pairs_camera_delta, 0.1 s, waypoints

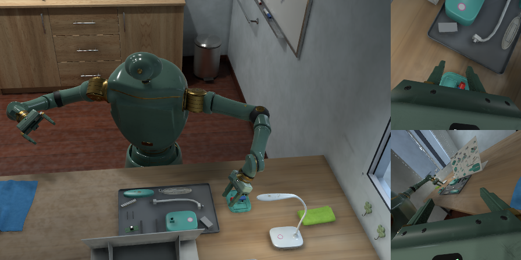R -692 9 1986, 78 48 -41, -61 73 -30, 110. L 142 299 1885, -49 78 39, -39 -60 70, 51. Base. Camera 1494, 5 -77 -63

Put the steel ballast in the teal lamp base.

R: position x=+0 y=+0 z=-1 rotation rx=-0.2 ry=+0.2 rz=+0.2 | L: position x=-47 y=+27 z=-37 rotation rx=-0.4 ry=-9.5 rz=-7.4 grip=+18 | base forward=+0 left=-1 turn_left=+0.0
